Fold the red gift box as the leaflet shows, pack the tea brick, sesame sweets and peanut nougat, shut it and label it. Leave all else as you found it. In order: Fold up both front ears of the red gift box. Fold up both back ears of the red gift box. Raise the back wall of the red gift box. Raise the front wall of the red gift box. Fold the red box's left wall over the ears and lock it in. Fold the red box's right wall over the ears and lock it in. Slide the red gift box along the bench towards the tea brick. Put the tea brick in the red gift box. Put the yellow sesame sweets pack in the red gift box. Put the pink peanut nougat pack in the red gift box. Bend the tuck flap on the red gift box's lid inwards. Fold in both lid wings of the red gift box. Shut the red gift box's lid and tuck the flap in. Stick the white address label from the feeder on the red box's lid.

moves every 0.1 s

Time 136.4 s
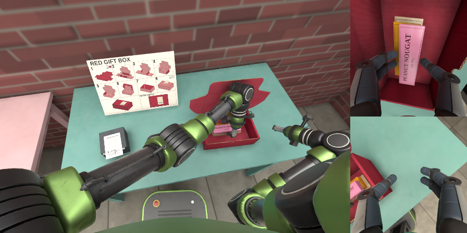C559 R621666327522586546590501456050t500466646i512533647m488533646e558654252 L564682342498599513512513402049t500534645i512467646m488467646e498617295

Li500499500
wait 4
L498499498
hold
hold
hold
L499498499
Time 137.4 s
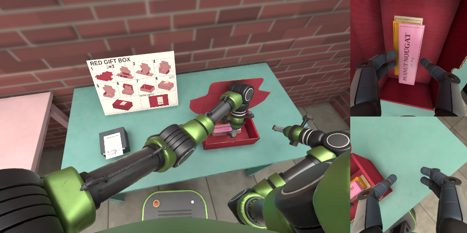C559 R621666327522586546590501456050t500466646i512533647m488533646e558654252 L564682342498599513512513402049t500534645i512467646m488467646e498617294

R499495499e501496501 L499495499e501494501
R499488499e501489501 L499488499e501487501
R499479499e501481501 L499479499e501479501
R499472499e502476501 L499471499e501474501
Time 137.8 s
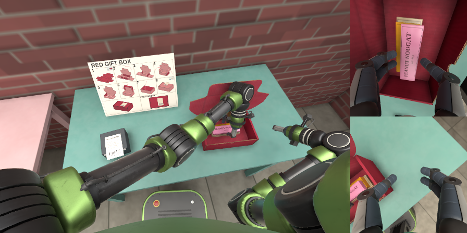C559 R621666327521586546590501456050t500466646i512533647m488533646e558655252 L564682342498599513512513402049t500534645i512467646m488467646e498618294

R499467499e503474502 L499467499e500473501
R499469499e503474502 L499469499e501473501
R499472499e502475501 L499473499e501473501
R499475499e501475500 L498476499e501473501
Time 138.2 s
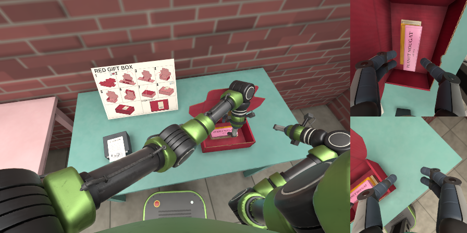C559 R621664328522586546590501456050t500466646i512533647m488533646e559655253 L564680342499599513512513402049t500534645i512467646m488467646e498618294

R499475499e501474500 L498475499e501473501
R499474499e501474500 L499473499e501472501
R499473498e501474501 L499473498e501472501
R499475498e500474500 L499475498e501472501
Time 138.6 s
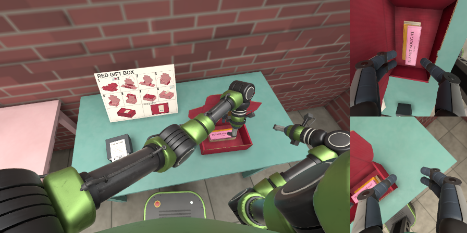C559 R621665327521586546590501456050t500466646i512533647m488533646e559654253 L564680342498599513512513402049t500534645i512467646m488467646e498617294

R499480499e498474499 L499481498e501472501
L499489499
R499495499 L499495499
hold
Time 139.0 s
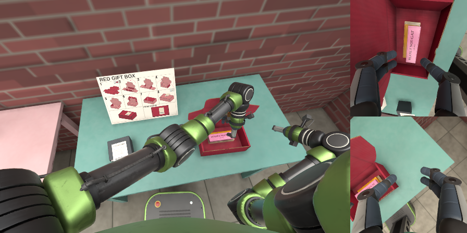C559 R621667327521586546590501456050t500466646i512533647m488533646e558654252 L564682342498599513512513402049t500534645i512467646m488467646e498617295

hold
hold
hold
B497496501
B492488503
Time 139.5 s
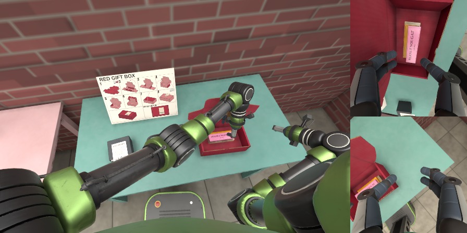C559 R621666327522586546590501456050t500466646i512533647m488533646e559654252 L564682342498599513512513402049t500534645i512467646m488467646e498617294

B486478506
B480469508
B475462510
B471456512
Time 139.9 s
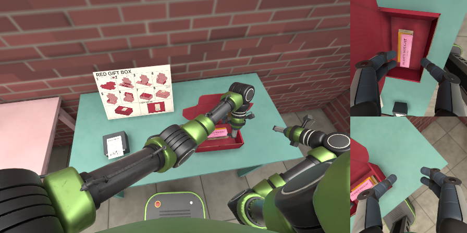C560 R622666327522586546590501456050t500466646i512533647m488533646e559654251 L565682341499599513512513402049t500534645i512467646m488467646e499617293

B468450513
B465446514
B464445515
B464445515
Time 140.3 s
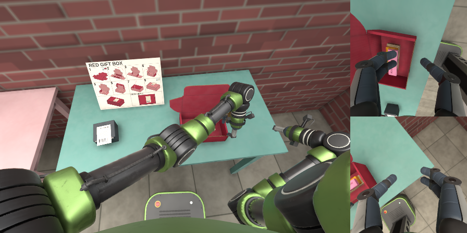C559 R622666327521586546590501456050t500466646i512533647m488533646e558654252 L564682342498599513512513402049t500534645i512467646m488467646e498617294

B465445515
B466447514
B468452513
B472458511
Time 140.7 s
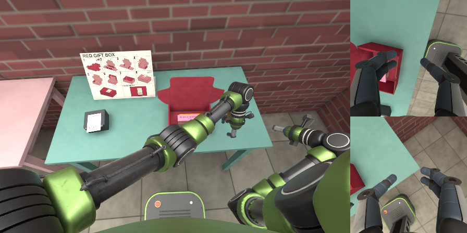C559 R621666328521586546590501456050t500466646i512533647m488533646e557654253 L563682342498599513512513402049t500534645i512467646m488467646e497617295

B477464510
B482472508
B487480505
B493490502
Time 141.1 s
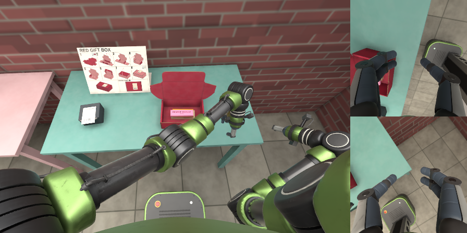C559 R620666328521586546590501456050t500466646i512533647m488533646e557654253 L563682342498599513512513402049t500534645i512467646m488467646e496617295

hold
hold
R487502511502494500500t500504500i500495500m500496500 L483491511508500498500t500496500i500504500m500504500 B500500500
R479506521504488500500t500505500m500495500 L471482521516499496500t500495500i500505500m500505500
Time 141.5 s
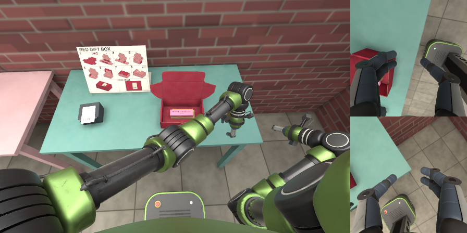C560 R620666328521586547590501457049t500466646i512533647m488532646e558654252 L563682343499599515512515402049t500534645i512467646m488467646e497619294

R473508527505484500500t500505500i500495500 L462476527523499495500t500499500i500501500m500501500
R470508529505482499500t500502500i500499500m500499500 L458473529525499494500t500496500i500503500m500503500
R468507531506482499500t500507498i500494498m500496499 L456474531524500496500t500499500
R467508532506482500500t500502500i500498500m500497500 L455474532523501498500t500496500i500503500m500503500
